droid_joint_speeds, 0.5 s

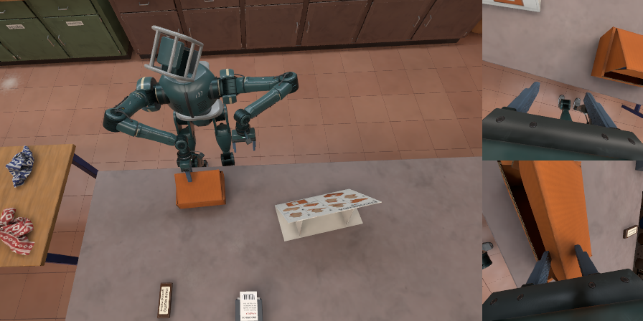R joints 124 15 -121 111 -97 60 6, 477 -31 144, 49 1 -87, 87 0 49, 46. L joints 140 66 -122 129 -80 81 58, 383 262 209, 28 0 -96, 0 -100 0, 86. Torso joints 425. Base. Camera 1001 239 1414, -42 0 -91, 9 99 -4

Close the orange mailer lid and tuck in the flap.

[0.00, -0.08, -0.10, 0.17, -0.30, -0.02, 0.37, 0.47, 0.00, 0.01, 0.01, -0.01, 0.02, 0.02, -0.02, 0.22, 0.000, 0.000, 0.000, 0.000]
